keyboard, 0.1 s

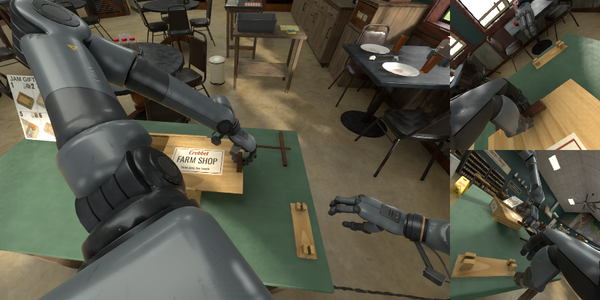R 341 524 205, -32 91 27, -68 -42 60, 36, tips 17 21 123, 26 73 125, 6 73 125, -13 40 66. L 56 517 413, -15 99 0, -99 -15 7, 16, tips 16 -31 123, 25 -61 125, 6 -65 124, -14 -43 56. Base. Head 52 48. Camera 640, 0 74 67, 100 0 0

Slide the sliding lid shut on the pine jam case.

R> x1 L> a12 w2 x13 thumb -1 10 2 index 0 -6 1 middle 0 -5 1
